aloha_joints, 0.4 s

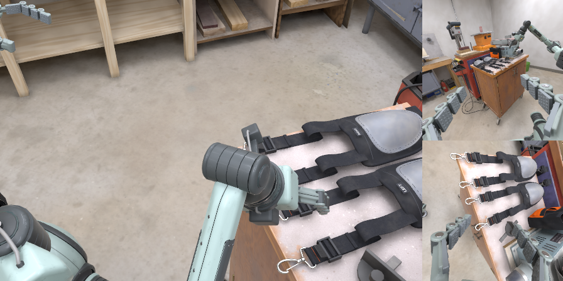R joints 97 115 -52 114 -86 102 -19, 316 -586 981, 49 -21 -85, 21 -92 34, 95. L joints 57 53 -25 117 -54 59 -24, 465 56 1041, 9 -98 -16, -99 -10 7, 116. Torso joints 206. Camera -98 -646 1574, 61 30 -73, 43 -90 0
[0.987, 0.918, -0.442, 2.050, -0.948, 1.025, -0.422, 1.00, 1.690, 2.009, -0.907, 1.993, -1.505, 1.773, -0.332, 0.82, 0.206]

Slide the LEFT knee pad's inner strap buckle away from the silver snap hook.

[0.989, 0.918, -0.442, 2.050, -0.947, 1.025, -0.422, 1.00, 1.386, 1.943, -0.809, 1.881, -1.556, 1.809, -0.520, 0.82, 0.205]
